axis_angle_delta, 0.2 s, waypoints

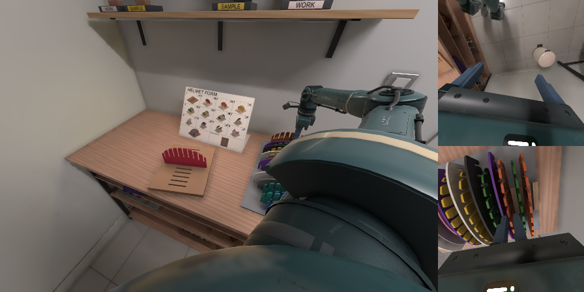R 242 -742 143, -1 0 -100, 36 -93 -1, 13. L 271 330 458, 1 0 -100, 0 100 0, 110. Base. Head -45 41. Camera 89 -60 584, 54 -54 -65, -71 -71 0

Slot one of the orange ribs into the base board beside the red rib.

right position: 0.1 -0.2 -0.8; rotation: -0.57 -0.50 0.65 0.7
left position: 0.0 0.0 -0.1; rotation: -0.37 0.93 0.04 0.4
base: 0.0 0.0 0.0
head: 0.2 -0.1
